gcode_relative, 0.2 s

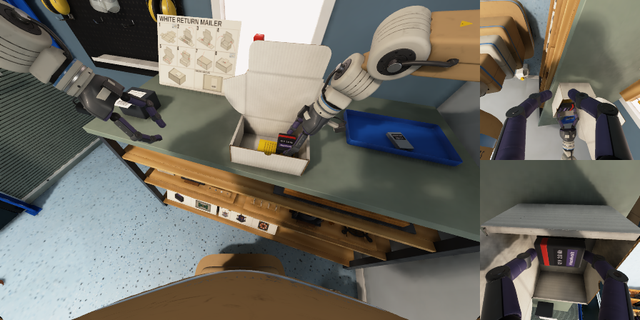R 468 -156 67, 18 31 -93, -95 29 -8, 72, tips 0 -46 146, 0 43 147. L 414 207 164, 14 -51 -85, 99 1 16, 25, tips 0 21 146, 0 -20 146. Base. Head 0 52. Camera 105 0 435, 62 0 -79, 0 -100 0

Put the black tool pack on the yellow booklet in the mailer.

T1 G91 G1 X0.5 Y-0.6 Z-19.4 A0.0 B0.0 C0.0 S57.7
T2 G91 G1 X0.0 Y0.0 Z0.0 A0.0 B0.0 C0.0 S25.3
